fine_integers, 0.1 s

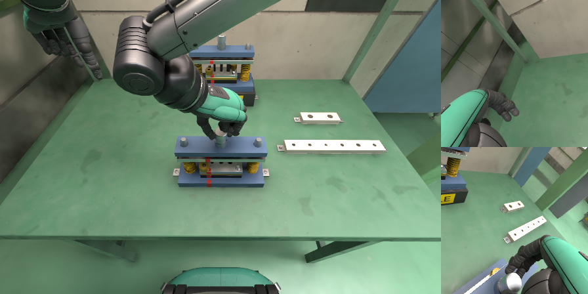R 409 1 174, 5 1 -100, 44 -90 2, 20, tips 15 29 124, 24 63 125, 5 65 126, -10 43 56, -22 42 51. L 522 284 260, -1 1 -100, -71 -71 0, 62, tips 15 -8 124, 23 -85 125, 6 -86 126, -10 -40 66, -21 -39 60. Base. Head 0 44. Camera 138 0 464, 62 0 -78, 0 -100 0
40894,110,17380,30550,7074,744,1993,1538,2929,12398,2405,6320,12545,539,6523,12553,-1002,4317,5557,-2183,4162,5073,52209,28402,26030,-28997,11999,146,6235,1498,-813,12433,2343,-8532,12546,604,-8563,12562,-972,-3980,6607,-2122,-3864,5997,0,0,0,12,7713

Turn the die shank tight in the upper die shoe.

40738,172,17544,29585,10556,753,2138,1532,2775,12397,2405,6428,12544,539,6635,12554,-1015,4346,5538,-2131,4120,5158,52162,28416,26044,-28997,11998,138,6245,1494,-753,12490,2345,-8513,12546,605,-8545,12559,-974,-3985,6609,-2103,-3860,6006,-9,10,3,10,7713
